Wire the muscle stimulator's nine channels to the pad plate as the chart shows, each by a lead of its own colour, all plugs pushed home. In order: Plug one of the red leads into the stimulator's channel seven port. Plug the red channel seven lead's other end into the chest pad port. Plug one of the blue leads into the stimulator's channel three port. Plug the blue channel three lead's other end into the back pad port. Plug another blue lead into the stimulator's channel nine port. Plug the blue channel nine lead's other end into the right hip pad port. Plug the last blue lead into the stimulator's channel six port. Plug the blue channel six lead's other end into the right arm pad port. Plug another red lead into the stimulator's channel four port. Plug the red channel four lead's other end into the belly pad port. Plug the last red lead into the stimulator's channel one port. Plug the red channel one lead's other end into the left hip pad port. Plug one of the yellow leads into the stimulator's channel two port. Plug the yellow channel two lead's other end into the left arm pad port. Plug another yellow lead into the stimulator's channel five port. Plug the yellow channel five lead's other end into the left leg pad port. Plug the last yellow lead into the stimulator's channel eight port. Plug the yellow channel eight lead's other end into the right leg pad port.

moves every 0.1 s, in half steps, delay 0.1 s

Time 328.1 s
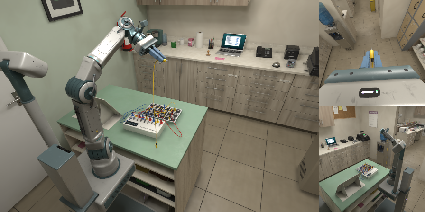C536 R505582453570558457446502416011e414594421

R577476470496512501500
R560482477498506499500
R535492487498502499500
R514496496
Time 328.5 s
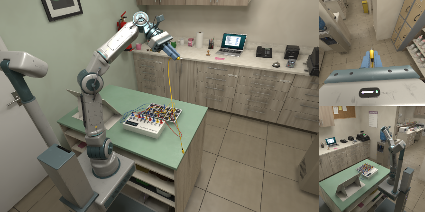C536 R517579447566557451441500419011e417595436

hold
hold
hold
hold
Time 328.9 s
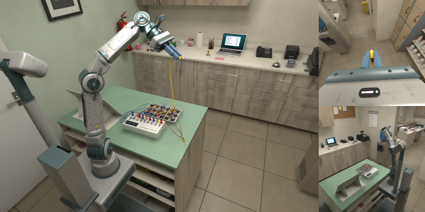C536 R517579447566557452441500419011e417595437

hold
hold
hold
hold
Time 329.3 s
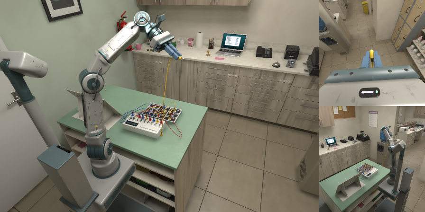C536 R517579447566557452441500419011e417595437

hold
hold
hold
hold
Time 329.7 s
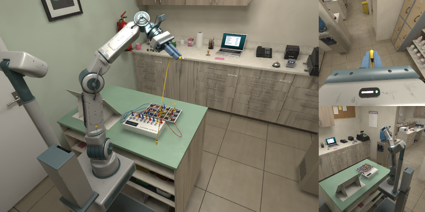C536 R517579447566557452441500419011e417595437

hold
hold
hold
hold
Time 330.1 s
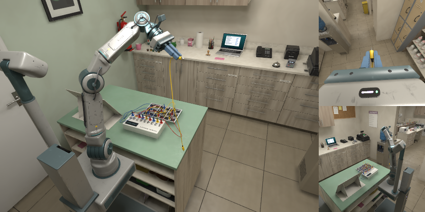C536 R517579447566557452441500419011e417595437

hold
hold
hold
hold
